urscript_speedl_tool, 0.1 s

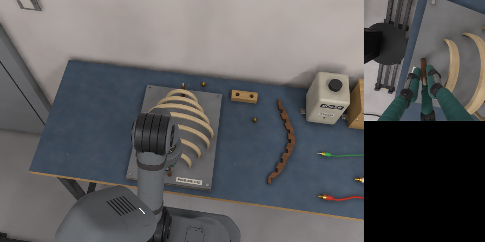R -53 1296 500, 1 100 3, -78 -1 63, 15. Base. Camera 1400, 0 88 47, 100 0 0

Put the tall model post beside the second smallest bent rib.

speedl(in_tool([0.001, 0.000, 0.006, 0.00, 0.00, 0.00]), a=5)
rq_move(255)
set_base([0.000, 0.000, 0.00])
